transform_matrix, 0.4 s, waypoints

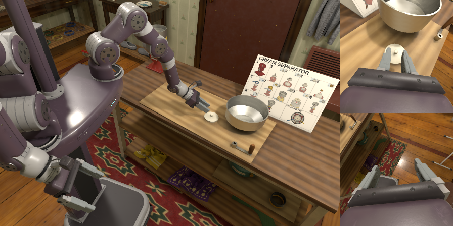R 268 -252 309, 64 24 -73, 35 -94 0, 94. L 433 483 79, 79 18 -59, 23 -97 0, 30. Base. Camera 591 -501 933, -26 69 -68, 93 36 1
right matrix: 0.684 0.353 0.639 0.268 0.258 -0.936 0.241 -0.252 0.682 0.000 -0.731 0.309; gripper: 0.094
left matrix: 0.576 0.226 0.786 0.433 0.130 -0.974 0.184 0.483 0.807 -0.004 -0.590 0.079; gripper: 0.030
base: 0.000 0.000 0.000

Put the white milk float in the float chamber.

right matrix: 0.683 0.353 0.639 0.268 0.258 -0.936 0.240 -0.252 0.683 0.001 -0.731 0.309
left matrix: 0.568 0.224 0.792 0.467 0.131 -0.975 0.182 0.488 0.813 0.001 -0.583 0.042
